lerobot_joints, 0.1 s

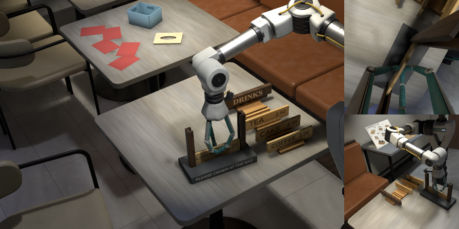R joints 108 10 -107 87 -77 74 94, 500 109 813, -2 2 -100, -94 35 3, 2, tips 0 -11 198, 5 4 197, -2 4 199. Torso joints 243. Camera -511 1035 2005, 64 -48 -60, -65 -75 -9
{"j1.pos": 108.2, "j2.pos": 10.0, "j3.pos": -107.5, "j4.pos": 87.1, "j5.pos": -77.4, "j6.pos": 74.2, "j7.pos": 94.3, "grip.pos": 1, "thumb_x.pos": 0.0, "thumb_y.pos": -10.8, "thumb_z.pos": 198.4, "index_x.pos": 5.1, "index_y.pos": 4.3, "index_z.pos": 197.3, "middle_x.pos": -2.5, "middle_y.pos": 4.2, "middle_z.pos": 198.6, "t1.pos": 243.2}

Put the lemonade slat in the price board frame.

{"j1.pos": 108.2, "j2.pos": 10.0, "j3.pos": -107.4, "j4.pos": 87.2, "j5.pos": -77.4, "j6.pos": 74.3, "j7.pos": 94.4, "grip.pos": 1, "thumb_x.pos": 0.0, "thumb_y.pos": -11.8, "thumb_z.pos": 198.4, "index_x.pos": 6.1, "index_y.pos": 4.3, "index_z.pos": 197.2, "middle_x.pos": -3.4, "middle_y.pos": 4.1, "middle_z.pos": 198.6, "t1.pos": 243.2}
